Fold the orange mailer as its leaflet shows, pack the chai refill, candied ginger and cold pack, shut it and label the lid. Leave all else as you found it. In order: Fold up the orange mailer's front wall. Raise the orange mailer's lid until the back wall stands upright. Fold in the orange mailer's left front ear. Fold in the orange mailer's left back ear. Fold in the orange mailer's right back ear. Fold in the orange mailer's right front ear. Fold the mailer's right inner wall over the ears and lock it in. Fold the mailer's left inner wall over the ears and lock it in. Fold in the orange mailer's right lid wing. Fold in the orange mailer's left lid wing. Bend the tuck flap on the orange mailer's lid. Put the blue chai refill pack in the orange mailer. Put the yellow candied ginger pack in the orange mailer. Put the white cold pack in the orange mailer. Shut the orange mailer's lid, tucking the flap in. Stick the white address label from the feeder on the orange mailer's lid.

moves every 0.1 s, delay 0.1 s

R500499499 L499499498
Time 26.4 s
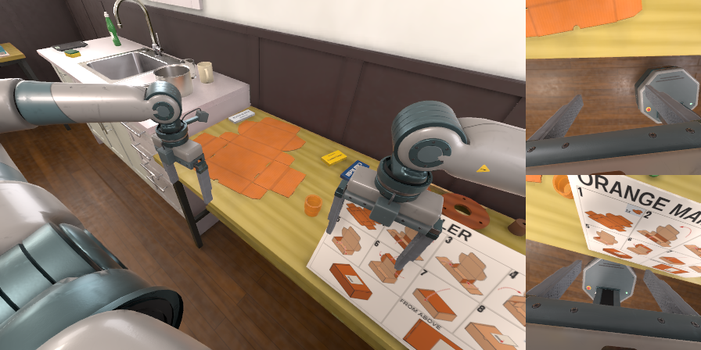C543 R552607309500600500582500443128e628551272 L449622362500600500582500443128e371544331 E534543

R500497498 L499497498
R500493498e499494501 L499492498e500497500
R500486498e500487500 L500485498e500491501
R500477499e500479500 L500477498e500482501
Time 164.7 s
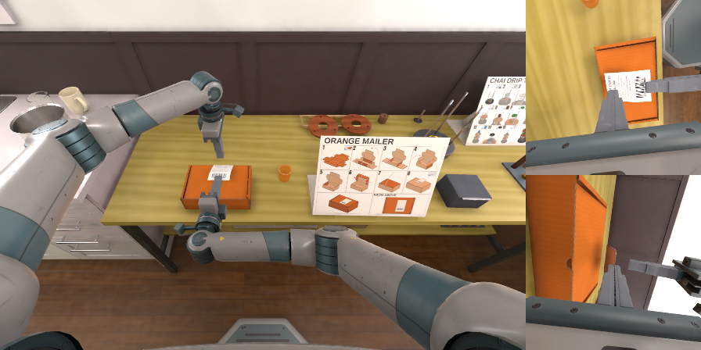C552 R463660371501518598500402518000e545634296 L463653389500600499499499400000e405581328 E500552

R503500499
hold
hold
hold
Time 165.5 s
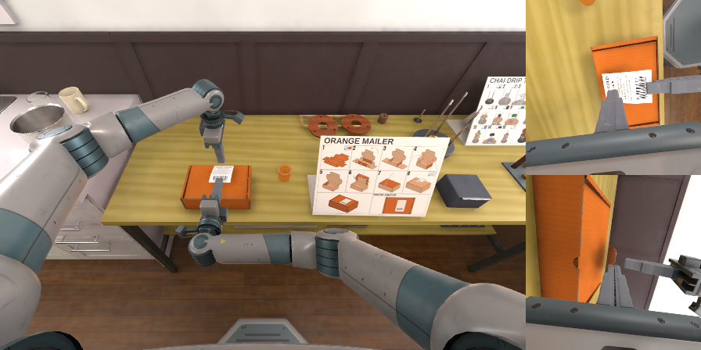C552 R463664370501518598500402518000e545635295 L464661388500600499498499400000e405584327 E500552

R501522491 L502543496
R501512494 L502532497
L501518498501500500500
hold
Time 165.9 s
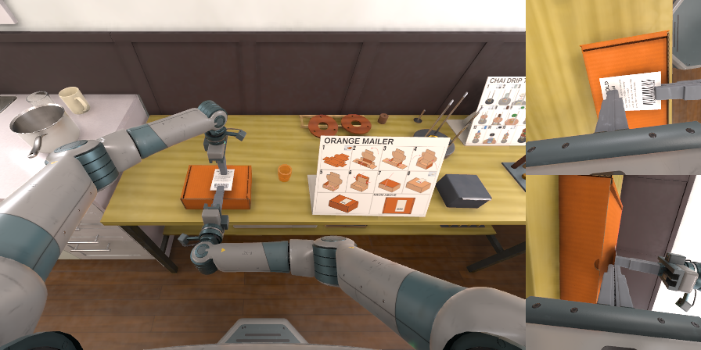C552 R464671367501517598500402517000e544637291 L464675387500600499499499400000e408592325 E500552

L500504499
hold
hold
R501497497499496500510
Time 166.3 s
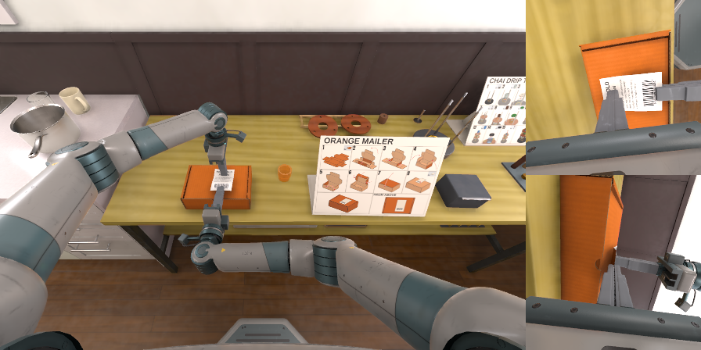C552 R464671368501518598500402518000e544637292 L464675387500600500499500400000e408593325 E500552

R501496493497493500512
R501495484493489500500e531498510
R500494474490486499500e537497510 L500502498
R500490467488484498500e541495511 L500495494
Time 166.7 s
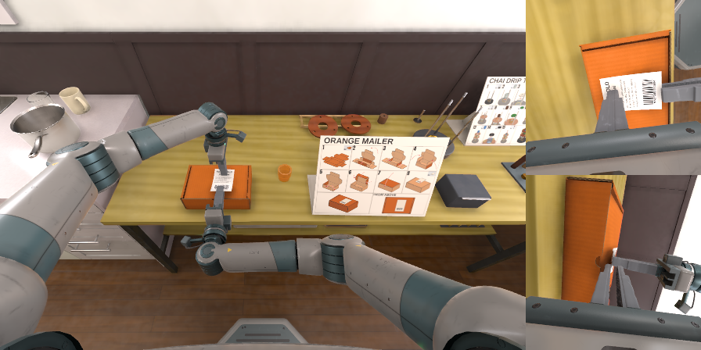C552 R464670366495521598499402521012e549637293 L464675387500600500499500400000e408593325 E500552

R500486464487483498500e541493511 L500488489
R501479465487483497500e538489515 L500487479
R500473466487483496500 L501491473
R500470468486483496500 L500504475
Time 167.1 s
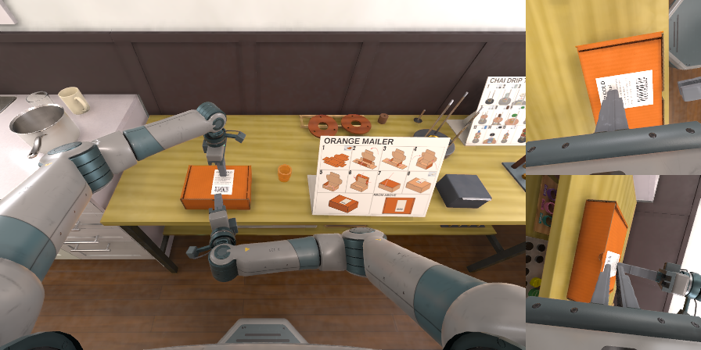C552 R463666353477536590491407535012e562636296 L464673383500600500499500400000e405592324 E500552

R500470471487484496500 L500514483
R500478480490489497500 L500514492
R501487489 L501507497
L501495495
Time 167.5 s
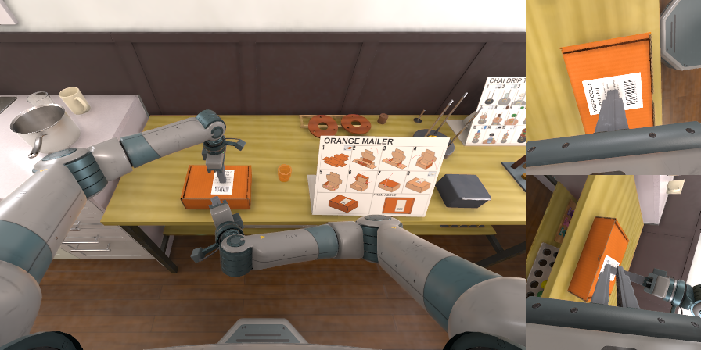C552 R463658345465549580480413545012e570630302 L463676378500600500499500400000e401594322 E500552

L501487490
L500486480e487494497
L500491473
L500504475
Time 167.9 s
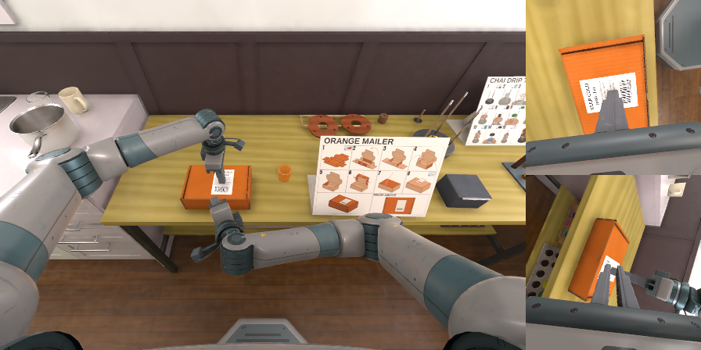C552 R463657345464550579480414546012e571630302 L463673375500600500499500400000e399593321 E500552

L501514484
L501514493
hold
hold
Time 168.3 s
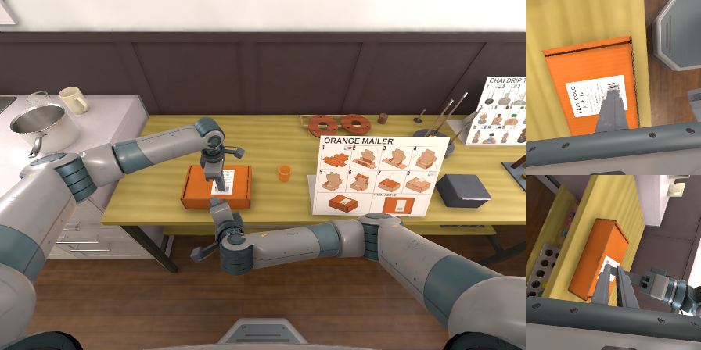C552 R463657345465550579480413546012e571630303 L463676370500600500499500400000e397595319 E500552

hold
hold
hold
R500500501
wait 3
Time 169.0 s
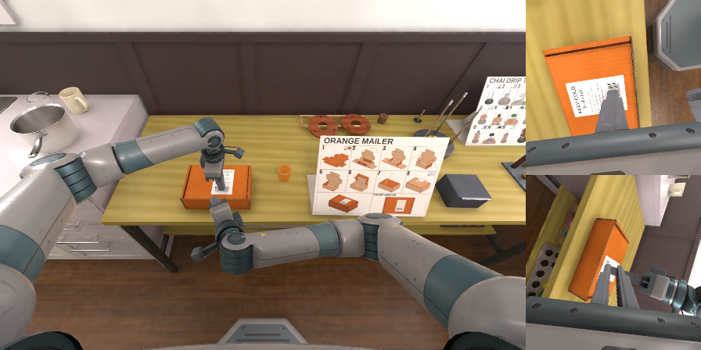C552 R463657345465550579480413546012e571630303 L463676370500600500499500400000e397595319 E500552

hold
R501498496500500500529 L495483497500500500510
R501496492500500500540 L487464495500500500539
R501495488500500500540 L471451493
R500495487500500500522 L457450491500500500532
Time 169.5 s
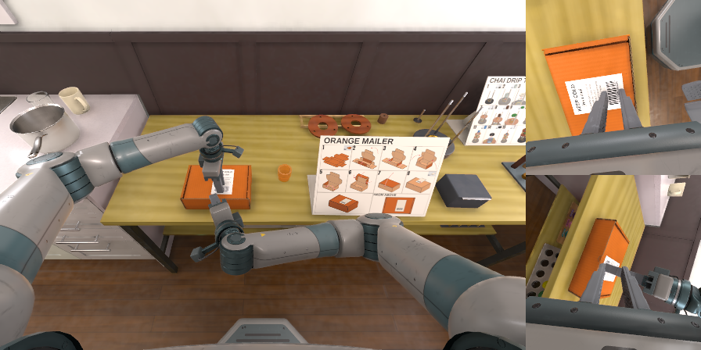C552 R463657344465550579480414546047e570630302 L462672369500600500499500400038e394593318 E500552

R500496490 L446455490
L444460490
L459471493
hold
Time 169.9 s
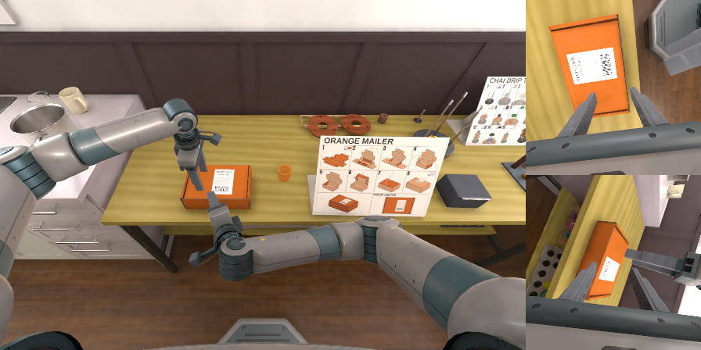C552 R463656342465550579479414546069e570631302 L447657367500600501499501400070e380585314 E500552

hold
hold
hold
hold
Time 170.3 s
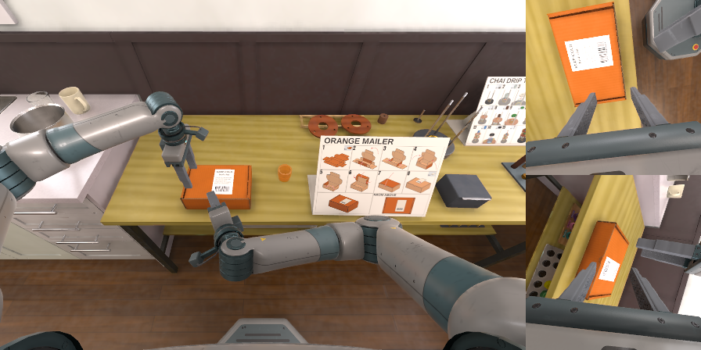C552 R463656341465550579480414546069e570631302 L441653366500600500499500400070e376582311 E500552

hold
L500499499
R500499498
hold
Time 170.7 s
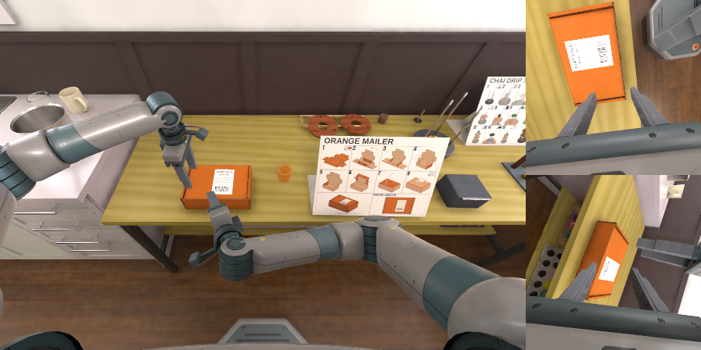C552 R463656341465550579479414546069e570631302 L441653366500600500499500400070e376582311 E500552

hold
hold
hold
hold
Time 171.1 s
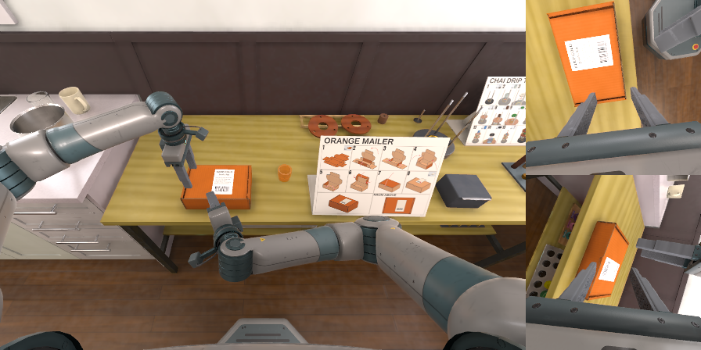C552 R463656341465550579479414546069e570631301 L441653366500600500499500400070e376582311 E500552

hold
hold
hold
hold
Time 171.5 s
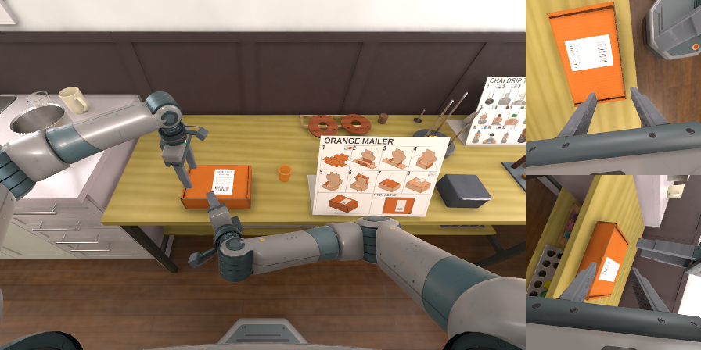C552 R463656341465550579479414546069e570631302 L441653366500600500499500400070e376582311 E500552

done
